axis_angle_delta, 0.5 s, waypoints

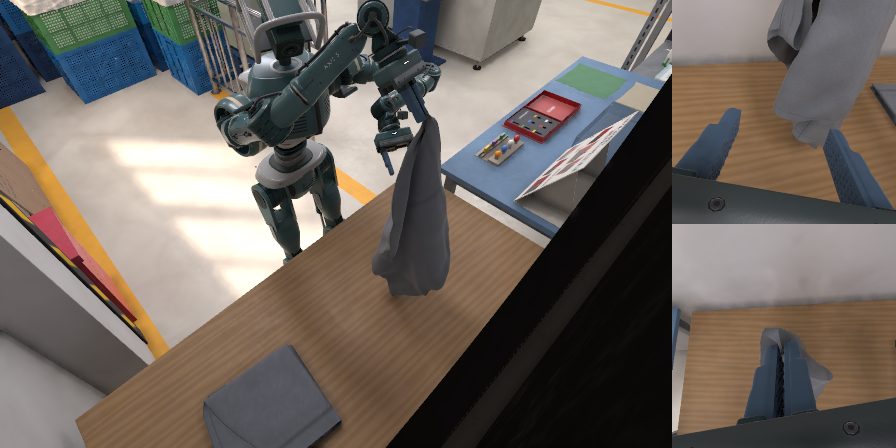R 571 -81 1470, 66 -1 -75, 8 -99 8, 3. L 444 72 1147, 78 -44 -46, -49 -87 1, 70. Base. Camera 937 -690 1945, -47 44 -76, 72 69 -5

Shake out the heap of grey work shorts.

right position: 0.0 0.0 0.1; rotation: -0.27 -0.92 0.28 0.2; gripper: 0.1
left position: 2.8 0.2 0.2; rotation: -0.19 -0.30 -0.94 6.0; gripper: 6.4
base: 0.0 0.0 0.0
